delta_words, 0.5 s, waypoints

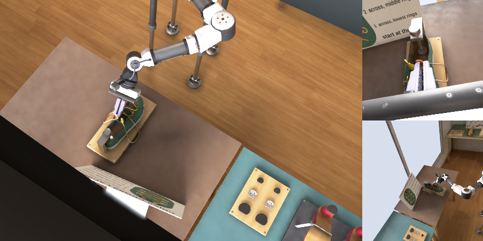R -134 1560 608, -29 69 -67, -91 1 41, 5. Base. Camera 1699, 7 93 35, 100 -8 0

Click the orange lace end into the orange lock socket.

R right 1 down 10 near 1 tipaway 0 close 5 B500500500
